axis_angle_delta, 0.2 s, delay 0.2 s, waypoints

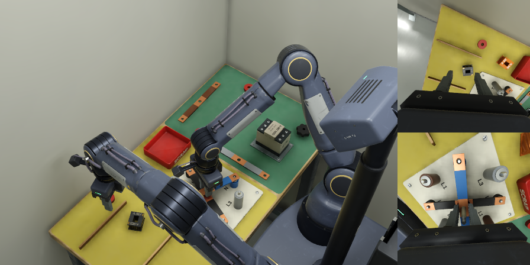R 390 -1 62, 0 0 -100, 93 -37 0, 22. L 534 228 156, 0 -1 -100, 30 -95 1, 52. Base. Camera -159 708 1458, 39 -48 -78, -78 -63 -1

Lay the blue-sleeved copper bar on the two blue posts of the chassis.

right position: 0.0 0.0 -0.8; rotation: 0.68 -0.23 0.70 0.8; gripper: 0.0
left position: 0.0 -0.1 0.0
base: 0.0 0.0 0.1
